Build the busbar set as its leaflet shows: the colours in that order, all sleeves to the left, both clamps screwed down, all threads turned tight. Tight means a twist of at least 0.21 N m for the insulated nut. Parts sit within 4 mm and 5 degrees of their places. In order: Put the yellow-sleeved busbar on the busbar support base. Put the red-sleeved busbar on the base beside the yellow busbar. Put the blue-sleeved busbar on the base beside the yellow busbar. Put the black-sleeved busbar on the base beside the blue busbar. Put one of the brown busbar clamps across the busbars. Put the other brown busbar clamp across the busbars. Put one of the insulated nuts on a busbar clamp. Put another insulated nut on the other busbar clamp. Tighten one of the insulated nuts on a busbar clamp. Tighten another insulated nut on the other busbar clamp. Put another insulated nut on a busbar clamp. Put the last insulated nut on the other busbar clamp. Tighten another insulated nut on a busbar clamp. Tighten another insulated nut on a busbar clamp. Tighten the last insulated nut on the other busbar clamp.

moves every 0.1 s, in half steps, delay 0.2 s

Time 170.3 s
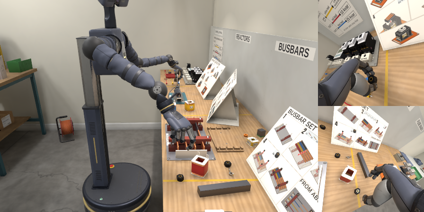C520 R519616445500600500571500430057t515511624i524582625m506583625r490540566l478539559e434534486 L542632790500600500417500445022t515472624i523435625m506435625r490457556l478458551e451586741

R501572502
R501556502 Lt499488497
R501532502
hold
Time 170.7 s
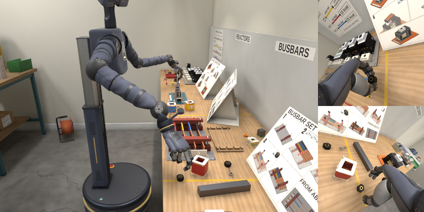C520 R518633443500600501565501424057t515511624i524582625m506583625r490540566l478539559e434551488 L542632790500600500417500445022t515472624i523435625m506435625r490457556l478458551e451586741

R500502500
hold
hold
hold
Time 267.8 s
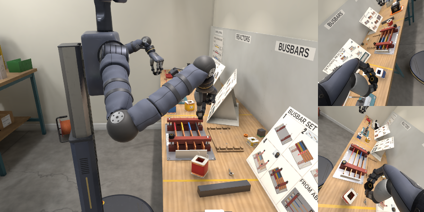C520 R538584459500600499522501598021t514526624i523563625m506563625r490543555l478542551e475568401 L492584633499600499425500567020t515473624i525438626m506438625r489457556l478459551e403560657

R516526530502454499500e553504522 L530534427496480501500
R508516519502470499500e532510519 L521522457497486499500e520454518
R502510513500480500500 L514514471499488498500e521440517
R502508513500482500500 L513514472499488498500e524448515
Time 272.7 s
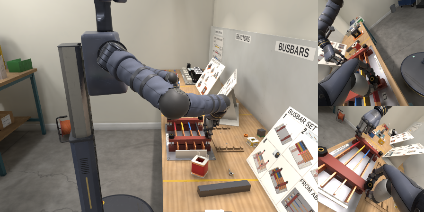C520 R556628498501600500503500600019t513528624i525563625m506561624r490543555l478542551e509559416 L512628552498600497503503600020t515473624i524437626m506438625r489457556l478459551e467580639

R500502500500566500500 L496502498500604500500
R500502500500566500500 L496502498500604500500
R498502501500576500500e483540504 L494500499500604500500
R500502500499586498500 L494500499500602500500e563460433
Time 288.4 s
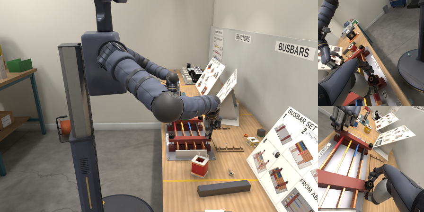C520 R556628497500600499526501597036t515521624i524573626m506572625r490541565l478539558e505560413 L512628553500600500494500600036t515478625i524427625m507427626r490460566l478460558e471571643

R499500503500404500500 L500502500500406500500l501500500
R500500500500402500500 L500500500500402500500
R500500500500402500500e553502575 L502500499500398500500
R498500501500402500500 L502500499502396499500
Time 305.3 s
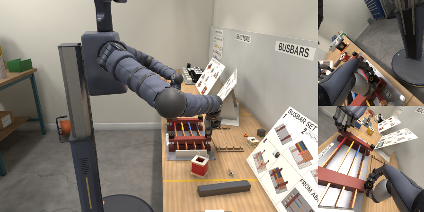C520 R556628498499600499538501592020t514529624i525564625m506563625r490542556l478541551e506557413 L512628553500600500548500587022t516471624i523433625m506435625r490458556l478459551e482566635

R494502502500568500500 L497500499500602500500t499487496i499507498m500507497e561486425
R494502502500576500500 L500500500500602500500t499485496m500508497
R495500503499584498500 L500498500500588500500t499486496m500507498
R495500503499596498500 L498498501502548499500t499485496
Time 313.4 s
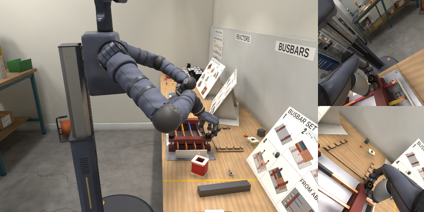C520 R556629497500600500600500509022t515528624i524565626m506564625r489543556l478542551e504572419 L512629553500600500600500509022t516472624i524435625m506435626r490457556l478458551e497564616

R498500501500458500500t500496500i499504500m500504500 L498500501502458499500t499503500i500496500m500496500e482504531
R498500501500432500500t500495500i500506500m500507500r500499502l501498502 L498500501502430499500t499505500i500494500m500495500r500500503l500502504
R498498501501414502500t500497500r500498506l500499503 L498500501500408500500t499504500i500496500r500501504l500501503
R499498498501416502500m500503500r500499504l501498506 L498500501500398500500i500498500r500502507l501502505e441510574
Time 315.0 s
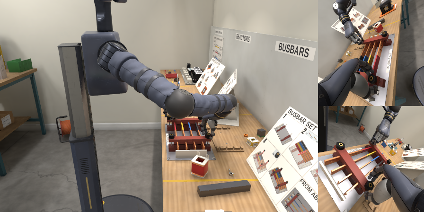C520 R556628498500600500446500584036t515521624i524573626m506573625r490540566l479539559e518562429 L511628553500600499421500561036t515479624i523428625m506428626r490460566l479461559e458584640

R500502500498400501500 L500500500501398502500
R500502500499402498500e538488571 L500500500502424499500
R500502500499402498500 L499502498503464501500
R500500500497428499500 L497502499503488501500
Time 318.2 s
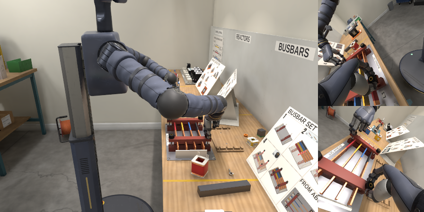C520 R555629498499600499515501599021t515529624i524564626m506566625r490542556l478541552e508558415 L511629553500600500503500600020t516470624i523436625m506435625r490459557l478459552e474567643

R499500496500562500500 L501500497500600500500
R499500496497566499500 L501500497501598502500
R499500496497572499500 L499498498501596502500
R499500496499584498500 L498498497502596499500e552482426
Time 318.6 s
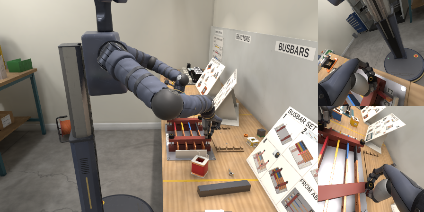C520 R555629498499600500565501576021t515529624i524564626m506566625r490542556l478541551e503559411 L512629553500600499576500565020t516470624i523436625m506435625r490457556l478458551e490566627

R499500496499592498500 L498498497502596499500
R499500496496566498500 L498498497502566499500
L498498497502526499500
R498498497497506499500
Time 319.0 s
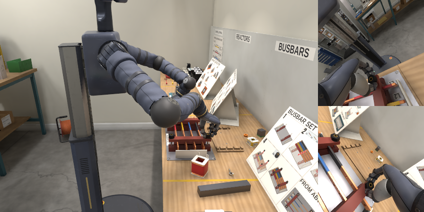C520 R556629498499600501595501531021t515529624i524564626m506566625r490542556l478541551e503566415 L512629553500600499600500507020t516471624i523436625m506435625r490457556l478458551e497564615

Lt497484495i499506498m500507497
hold
Rt502514496i498489497r500501500l500500499 Lt497486497i500505499m500506498
R498500497498496501500t501506499i499496499m500497499l500500499 L496498498500498500500t499494498i500502499m500502499
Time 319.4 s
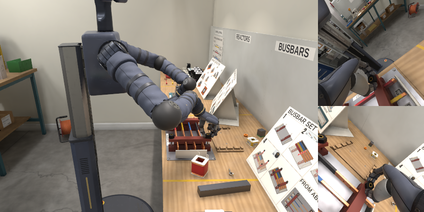C520 R556629498500600500598500519022t515529624i524564626m506566625r490542556l478541551e504569417 L512629553500600500600500496020t516471624i523436625m506435625r490457556l478458551e498563613

R498500497498494501500t500499500i500501500m500501500r500499500l500500501 L496498498500496500500t500501500i500499500m500499500
R498500497500494500500t500498500i500502500m500502500r500499500l500500501 L496500498500496500500t500502500i499498500m500498500
R498500497499494498500t500497500i500503500m500503500 L499500498500494500500t500502500i499497500m500497500
R498500497497482499500t500496500i500503500m500504500 L499500498500480500500t499503500i500496500m500496500
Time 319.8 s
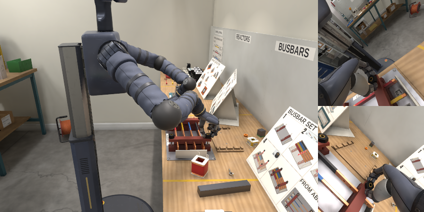C520 R556629498500600501598500522025t515527624i524567626m506568625r490542556l478541552e503568416 L512629553500600500600500498024t517473624i524435625m506434625r490457556l478458551e498564613

R499500498498462501500t500493500i500508499m500507500r500500503l500500501 L500500500500462500500t499506500i500492500m500493500r500502504l500502502
R500500500501442502500i499507499m500504500r500499504l501498505 L500500500500440500500t499506500l500501503e476506543
R500500500501426502500i499504500r500499507l501499504 L499500503500418500500t499504500r500502507l501502505
R500498500500422500500t500499500i499500500 L499500503500406500500r500500504l500501503
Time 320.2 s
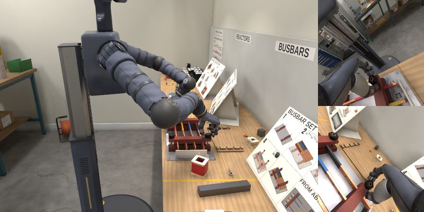C520 R555629497499600500588501548038t515521624i524574625m506574625r490541559l478541553e502564413 L512629552500600500597500526037t516479624i523427625m506427625r490458559l478459553e495565619

R500498500502428499500i500499500r500500504l500500502 L499500503500404500500r500500504l500500503e444510571
R500498500502434499500i500499500 L498500501500402500500l500500502
R502500499500438500500r500500502l500500502 L500498500500402500500r500500502
R500500500500436500500 L500500500499404498500r500500502l501500501
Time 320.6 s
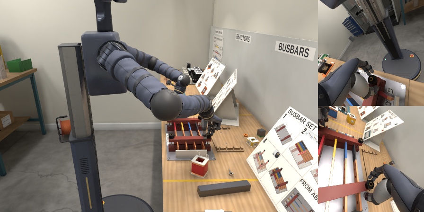C520 R555629497499600499555501584040t515520624i523575625m506574625r490540564l478540557e504558411 L512629553500600500562500578039t515480624i523426625m506426625r490459563l478460557e487567630

R499500498500430500500l501500501 L498500501499406498500l501500501e444496550
R499498498501420502500 L498500501500410500500r500501501
R498498501501410502500l500499501 L499500498498416501500l500501501
R499500503500404500500l500499501e548514557 L499500498498416501500
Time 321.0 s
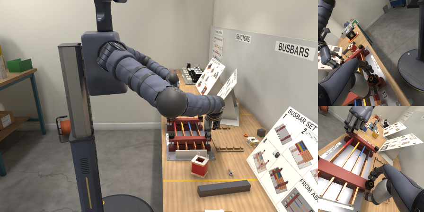C520 R555629497500600499499501600039t515520624i523574625m506574625r490540566l479540559e509558416 L512629553500600501486499599040t515481624i523426625m506426625r490459566l479460559e471567644

R501500502500402500500 L498500501500414500500
R500498500500402500500 L501500502502410499500
R497500499500402500500 L501500502502404499500
R499500498498428501500e533498555 L502500499500400500500
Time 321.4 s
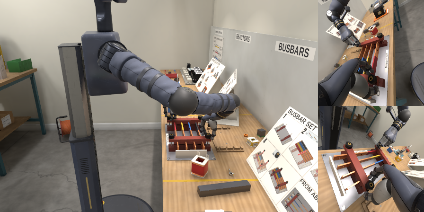C520 R555629497500600500432500573039t515520624i523574625m506574625r490540566l478539559e520561430 L511629553499600500429500570040t515481624i523426625m506426625r490460566l478461559e462577644

R499502498498466501500 L502500499502400499500
L500500500503400501500
R499500498499498498500 L499500498503400501500
L499500498503428501500
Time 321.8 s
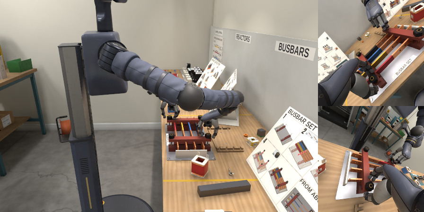C520 R555629497499600500412499547039t515520624i523574625m506574625r490540566l478539559e524561438 L511628553500600499400500503040t515481624i523426625m506426625r490460566l478461559e458595629

R502500499 L497502499503466501500
L499502503503488501500
R499500503
hold
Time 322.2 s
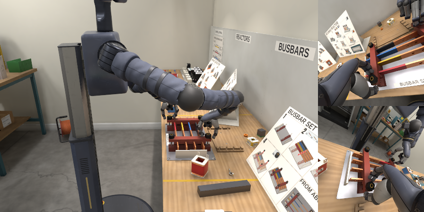C520 R555629497500600500411500546039t515520624i523574625m506574625r490540566l478539559e524561438 L511628553500600499405500468040t515481624i523426625m506426625r490460566l478461559e459602618

hold
hold
hold
R500500500500508500500t500505500i500495500m500495500 L500502500500488500500t500495500i501504500m500505500
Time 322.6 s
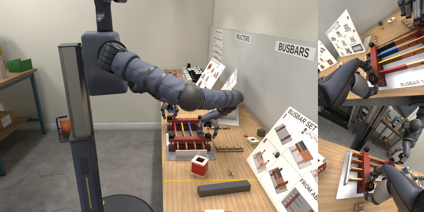C520 R555629497500600500411500546039t515520624i523574625m506574625r490540566l478539559e524561438 L511628553500600500405500468040t515481624i523426625m506426625r490460566l478461559e459602618

R498500501500514500500 L500502500500478500500
R500500500500510500500t500505500i500495500m500495500 L499500498500484500500t500495500i500504500m500505500
R499500498t500504500i500495500m500495500 Lt500496500i500504500m500505500
Rt500504500i500495500m500495500 Lt499496500m500505500
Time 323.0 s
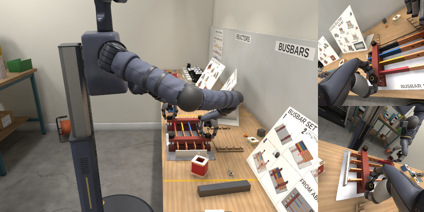C520 R555629497500600500414500552031t515524624i523570625m506570625r490540566l478539559e524561436 L511629553500600500409500459031t516476624i524429625m506430625r490460566l478461559e459603615

Rt500504500i500495500m500495500 Lt499496500i500504500m500505500
Rt500502500i500495500m500499500 Lt500496500i500504500m500499500
R500500500t500499500i500495500 Lt500501500m500499500
Ri500494500 Lt501492498m500505498
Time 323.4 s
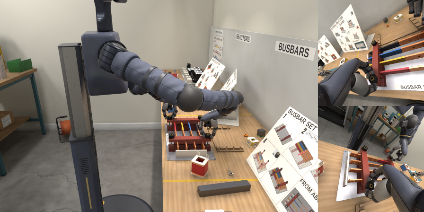C520 R555629497500600500415500552023t515527625i523564626m506565626r490540566l478539559e523561436 L511629553500600500409500458023t515473625i524434625m506435626r490460566l478461559e459603614

Rt500502499i500499499m500498499 Lt502476492i498510497m499513495r500500498l501499498
Rt501516496i499494497m500492497r500500499l500500499 Lt504467487i497515495m499517493r500500497
Rt502526492i498489496m499488495r500500497l501500497 Lm499514494r500500497l501500497
Rt503533487i497484494m499484493 Lt504468486i498516494m500515494r500500497l500500498
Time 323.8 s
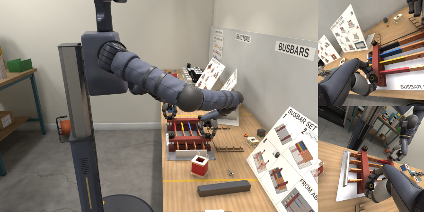C520 R555629497500600500415500552020t515528624i524560625m507565625r490540566l478539559e523561436 L511629553500600500409500458019t515470624i523435625m506437625r490460564l479460558e459603614

Rr500500497l501501497 Lt504466485i498518494m500516493r500500497l500500498
R501500502500502500500m499483493r500500497 L500500500498502501500t505460480i497521492m500519491r500500497l500500498
R499500503500512500500t503533486i498484493m499482492l500500498 L502500499498512501500t506458478i497522491m499520490r500500497l501499498e505490518
R499500503500528500500t504537483i497482492m499480491r500500497l500500498 L502500499500528500500l500499498
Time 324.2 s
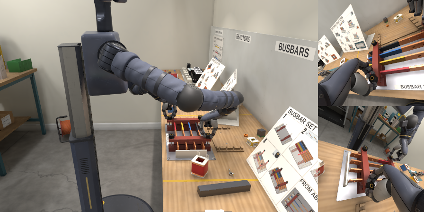C520 R555629497500600500415500553017t515530624i523559625m506564625r490540562l479540555e523561436 L511629553500600500409500459018t515469624i524435625m506437625r490460561l479460555e459603615

R499500503500558500500t505541479i496480491m500479489l500501498 L502500499500556500500r500499497l500499498
R498500504500582500500t506542478m500477489r500501497l500501498e459492436 L502500499498582501500
R501500504502594499500i498479491l500501498 L503500498498594501500
R503500505502596499500r499501498 L501500497498594501500r499499499l500499499e504426584
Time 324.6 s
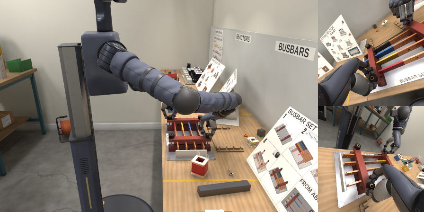C520 R554629497499600499442501581017t513529624i520559625m508564625r491541559l479540553e518561427 L511629553500600500400500497017t515469624i525435625m504439624r490459557l479459552e459596627

R505500504502592499500 L501500497498592501500
R507500503502586499500 L499500496498590501500
R507500500501578497500t511543477i499482491m496477488r500501499l500501499 L499500496498590501500t505460478i495524490r500498499l500500499
R507500500501570497500 L497500495498588501500
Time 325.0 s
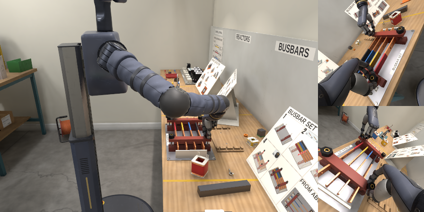C520 R554629498499600499506501600016t510529624i521557624m509564625r490541557l478541552e509557415 L512629553500600501422500563016t516468624i525434625m504439624r490458557l478458552e461580642

R509498499502564499500 L497500495498584501500
R509498499502560499500t517544477i499485493m493475487r500501499 L496500493498578501500t500461480m502516492
R509498499501558497500 L494498492498568501500
R508498497499554498500t520543477i498487494m493474486 L491498494499558503500t495461480i499527490m501513493
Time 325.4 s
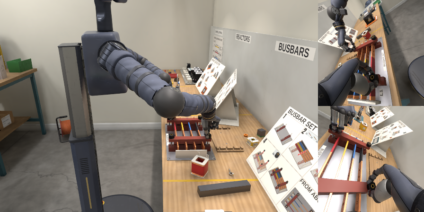C520 R554629499498600500547501588015t505530623i522555623m512565625r490542556l478542551e505556412 L513629554501600500467500594015t522467623i521432625m503442624r490457556l478458551e467570646

R506498498499552498500t521543476i496490495m493473485e499516506 L488498493501554504500t492461479i499527489
R506498498499552498500 L488498493501552502500t490462479i500528489
R507498496499550498500 L488498493501548502500t489463479
R508498494499544498500t522544476i498489495 L488498493502544503500t487463479i503529488
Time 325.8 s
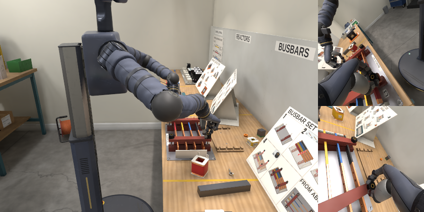C520 R554629499499600500580501560014t506530623i523553623m508566625r490543556l478542551e504560412 L513629553501600499513501599013t525466623i517432625m503444624r490457556l478458551e476565642

R507498493498538497500 L488498496502538503500
R507498493498534497500t523544475 L486498497501532502500
R507498493497526499500 L489498498501526502500t489461479i490521492
R504498492497518499500 L488498496502518503500i488518493m502513492
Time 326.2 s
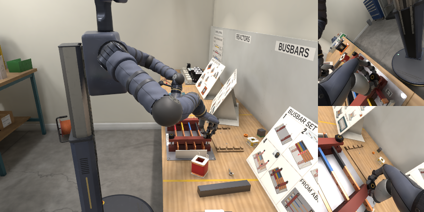C520 R555629500499600501593500537014t506531623i524553623m508566626r490543556l478542551e504565415 L513629553502600499538501593011t523467623i533438624m503444624r490457556l478458551e480566638

R504498492499512498500 L488498496502512503500i489521492
Lt489465480i492525490m503515491
hold
Li492527490
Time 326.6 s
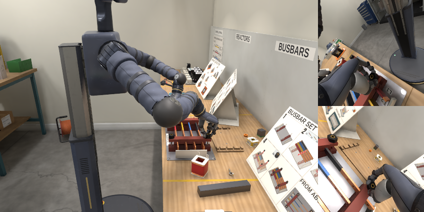C520 R555629500499600500595500531014t506531623i524552623m508566626r490543556l478542551e504566416 L513629553501600498545501589011t522464623i528433625m502443624r490457556l478458551e481566637

Rt519538482i498492496m497475487 Lt493470486i492522492
R504496492t509515497i499497499m498490497 Lt495488496i497508498m502505497
Rt500499500i500501500m501500500 L488496493t500501500i501500500m500499500
R504494492t501498500i500502500m502501500 Lt500502500i501498500m500498500
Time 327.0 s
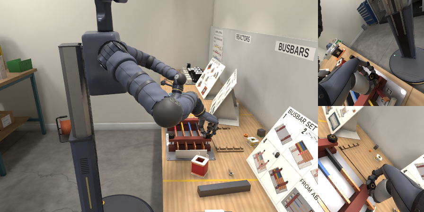C520 R555629500499600500595500531014t506530623i524552623m505567626r490543556l478542551e504566416 L513629553501600498545501589012t523465623i528433625m501443624r490457556l478458551e482566637

Rt501498500i500503500m501502500 L489496495t499502499i501497500m499496500
R502490492t501497499i500504500m501503499 L491492497t499502499i500496500m499495500e506488501
R503482493t505490500i501515501m500510499r500499502l500499501 L492486498t496512500i498490500m500486501r500500503l500501501e506488501
R503464493t506484501i499527501m499517499r500498506l501498505 L496466501t493522500i498484500m503476500r500503506l501502505
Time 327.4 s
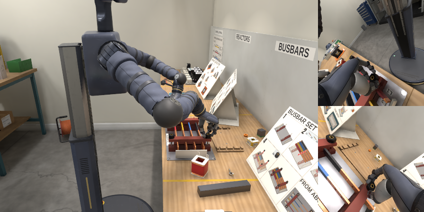C520 R555628499499600500595500530022t506527623i525557624m508570626r490543556l478542551e505566416 L512628553501600499545501589021t523470623i529430625m500439624r490457556l478458551e482565636

R496446493500502500500t506486501i499530500m499513500r500499504l500498504 L500446507499498503500t493519501i497489500m505478500r500501504l501501504
R456450484511504498500t504492501i498515500m499505500r500499507l500500504 L512448547493486507500t496509501i497496500m504490501r500502505l500501503
R414464469521506495500t503498500i499501500m499499500l500499504 L522460594482474512500i497501500m503499501r500501505l501502503
R392476447528494498500r500499504l501499504 L513472624475464512500r500502503l501502503e404488577
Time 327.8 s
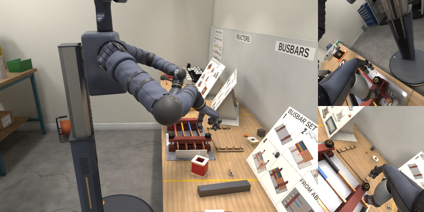C520 R552619497501600503596499528061t513511624i524587624m507585625r490541561l478540555e502561412 L513618557498600497542504591060t516490624i526416625m505415625r490459561l478460555e480561641

R393484435528478503500i500497501r500500502 L495482631472460509500r500500502e385488576
R426488441520472508500m500499500 L483488603477466506500l500500501e400488556
R468494456511474509500l500500501 L480492564487478502500l500499501
R494498466507476507500 L483496543492484498500r500500501
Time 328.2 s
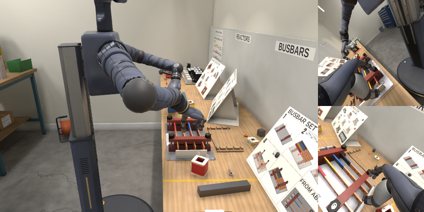C520 R530614486498598521592494538057t514511624i523583625m506584625r490540566l479539559e482540396 L513613581495597476515524596058t515490625i524417625m506417626r490460565l479462558e458558656

R499498467504476507500 L482496538492484498500l500499501
R493496468504476507500 L478492539493482500500
R494492470503476505500 L471492543492482498500
R513492472497474502500 L461488550492478496500
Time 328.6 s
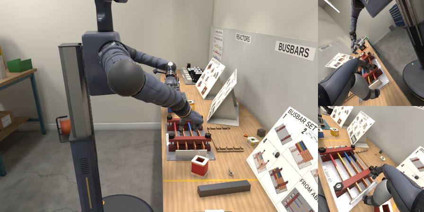C520 R529614479488596524584497555057t514511624i523583626m506583625r490540566l479539560e476531394 L509612590499595470503530595058t515490625i524417625m506417626r490460566l479461559e444555661

R530494477491470501500 L455486555492474496500
R535494481491468501500 L453486556492472496500
R539494498489478498500 L450484555495470496500
R545498523483500490500 L447476557498470497500
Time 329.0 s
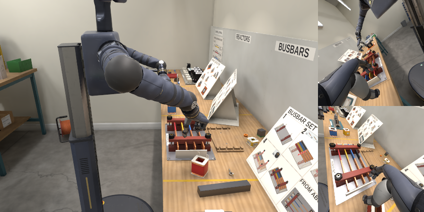C520 R534612473482597517570500571057t514511624i523583626m506583625r490540566l479539560e477531394 L500609602509593465486536592058t515490625i524417625m506417626r490460566l479461559e425547664

R550502541482516483500 L444474560499468496500
R549502547482522481500 L445468566503464498500
R542502544483522482500 L450450580513454505500e406404465
R531500535488518486500 L471432585523450516500
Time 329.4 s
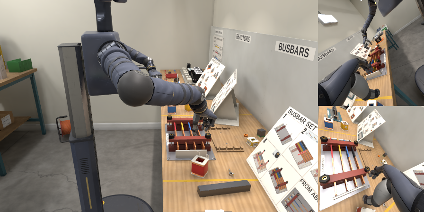C520 R544613480493600505575502566057t514511624i523583626m506583625r490540566l479539560e485544398 L488603616520593469464537586058t515490625i524417625m506417626r490460566l479461559e405529662

R516500516494510492500e522518514 L505426576528456527500
R505500504e508500504 L533430560527464533500
L541448542520474530500
R501504502500500500500 L533468528512484521500
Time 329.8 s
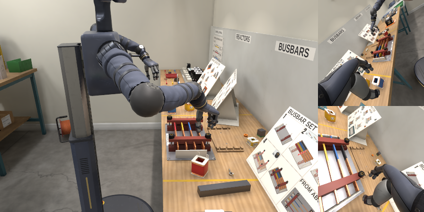C520 R549612484500600500581501559057t514511624i523583626m506583625r490540566l479539560e490550401 L486589632513599491436515575058t515490625i524417625m506417626r490460566l479461559e395515656

L519484514505492511500
L505492504502496503500
hold
hold
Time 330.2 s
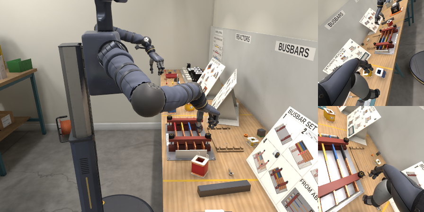C520 R549613484500600500581500559057t514511624i523583626m506583625r490540566l479539560e490550401 L492583637500600500427500568058t515490625i524417625m506417626r490460566l479461559e400514658

hold
hold
hold
hold
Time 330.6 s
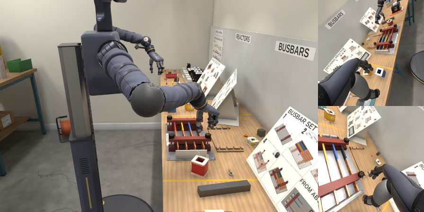C520 R549613484500600500581500559057t514511624i523583626m506583625r490540566l479539560e490550401 L492583637500600500426500568058t515490625i524417625m506417626r490460566l479461559e400514658

B500500495
B500500484
B500500469
R501500497 L502500496 B500500455
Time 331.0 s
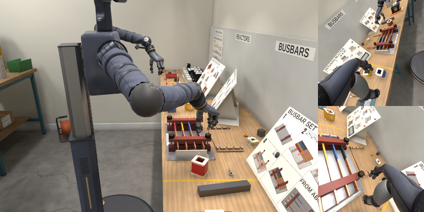C520 R548613482500600500582500557057t514511624i523583626m506583625r490540566l479539560e488550400 L493583636500600500428500569058t515490625i524417625m506417626r490460566l479461559e402514659

L502500496 B500500443
L501500497500502500500 B500500435
R499500498 B500500431
B500500430
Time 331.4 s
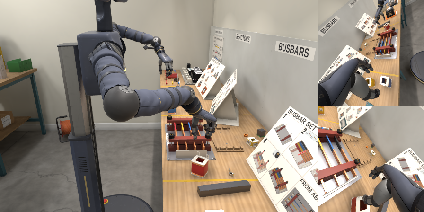C520 R540613462500600500590500543057t514511624i523583626m506583625r490540566l479539560e467550391 L511583623500600500441500580058t515490625i524417625m506417626r490460566l479461559e425514661

L500500500 B500500431
B500500435
B500500443
B500500454
